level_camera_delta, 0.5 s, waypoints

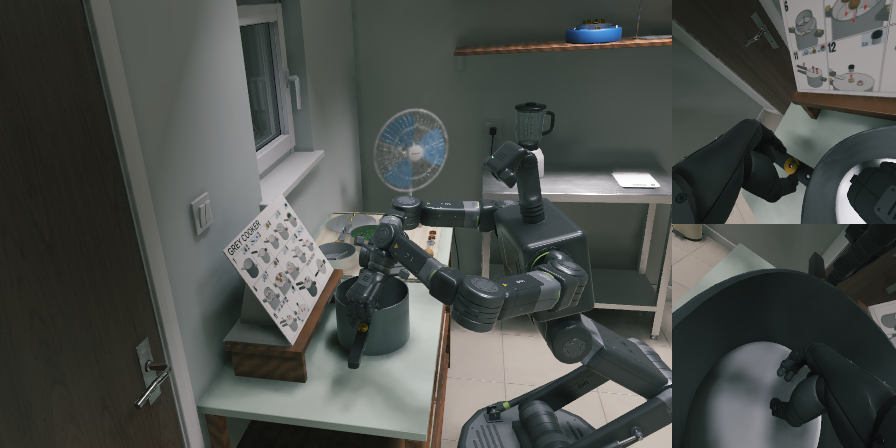R 35 890 1322, 7 99 12, -48 14 -87, 32, tips 15 23 124, 24 71 125, 7 70 125, -10 41 66, -21 39 60. L 11 763 1198, 0 100 0, 75 0 67, 21, tips 15 -23 124, 14 -73 127, 6 -44 74, -10 -40 66, -21 -39 59. Base. Camera 911, -3 38 92, 100 7 0

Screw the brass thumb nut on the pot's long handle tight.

R503521509506500497499t500500500i500499501m500500500r500500500l500500500 L500512500500500500501t500500500i499500500m500500500r500500500l500500500 B500500500
